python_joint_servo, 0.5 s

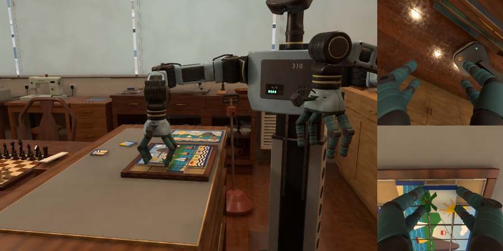R joints 82 59 -87 97 -95 87 -75, 495 -295 61, 0 0 -100, 39 -92 0, 50, tips 19 -33 131, 19 34 131, -19 34 131, -19 -33 131. L joints 89 43 -75 92 -90 104 -77, 508 198 180, 0 0 -100, -59 -81 0, 75, tips 19 46 130, 19 -46 131, -19 -46 131, -19 46 131. Torso joints 707. Base. Camera 1269 332 397, -82 -53 -22, -54 84 -2
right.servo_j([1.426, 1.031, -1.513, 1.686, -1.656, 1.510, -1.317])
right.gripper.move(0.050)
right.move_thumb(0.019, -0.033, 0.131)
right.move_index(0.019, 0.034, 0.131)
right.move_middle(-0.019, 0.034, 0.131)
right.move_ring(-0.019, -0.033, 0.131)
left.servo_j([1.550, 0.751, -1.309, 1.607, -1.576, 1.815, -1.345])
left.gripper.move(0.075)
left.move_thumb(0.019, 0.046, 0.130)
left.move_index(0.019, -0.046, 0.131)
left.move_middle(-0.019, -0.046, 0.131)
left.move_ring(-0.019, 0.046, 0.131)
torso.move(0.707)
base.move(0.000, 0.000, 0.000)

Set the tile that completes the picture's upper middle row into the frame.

right.servo_j([1.400, 1.029, -1.524, 1.681, -1.673, 1.480, -1.317])
right.gripper.move(0.035)
right.move_thumb(0.019, -0.019, 0.128)
right.move_index(0.019, 0.013, 0.127)
right.move_middle(-0.019, 0.014, 0.127)
right.move_ring(-0.019, -0.013, 0.127)
left.move_ring(-0.019, 0.047, 0.131)
